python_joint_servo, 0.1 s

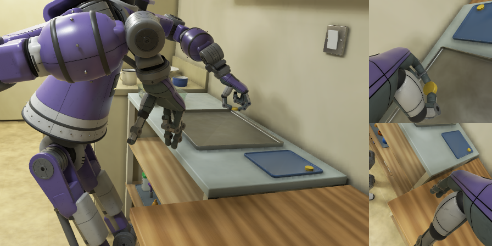R joints 139 118 -108 133 99 -88 -37, 237 -382 178, -15 -21 -97, 56 79 -26, 96, tips 15 -12 123, 23 106 124, 6 106 125, -10 40 66. L joints 97 78 -97 131 40 -56 65, 427 256 95, 1 0 -100, -100 8 -1, 10, tips 18 -29 107, 18 -64 108, 7 -44 65, -11 -42 57. Torso joints 478. Base. Camera 360 -1107 441, -8 95 -29, 99 11 7
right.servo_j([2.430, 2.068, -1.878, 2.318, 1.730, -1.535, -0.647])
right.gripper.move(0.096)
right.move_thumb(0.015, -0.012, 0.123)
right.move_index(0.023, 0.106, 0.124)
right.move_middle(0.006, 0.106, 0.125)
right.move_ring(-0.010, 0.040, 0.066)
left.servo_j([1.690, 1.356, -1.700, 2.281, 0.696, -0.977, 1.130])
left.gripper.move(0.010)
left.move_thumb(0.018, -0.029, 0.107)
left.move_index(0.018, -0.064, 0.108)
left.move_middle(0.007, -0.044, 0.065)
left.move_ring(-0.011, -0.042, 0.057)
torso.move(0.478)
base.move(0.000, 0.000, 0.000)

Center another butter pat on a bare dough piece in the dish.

right.move_middle(0.005, 0.106, 0.125)
left.servo_j([1.659, 1.576, -1.701, 2.329, 0.739, -0.860, 1.005])
left.gripper.move(0.000)
left.move_thumb(0.017, -0.031, 0.105)
left.move_index(0.018, -0.059, 0.106)
left.move_ring(-0.010, -0.041, 0.058)
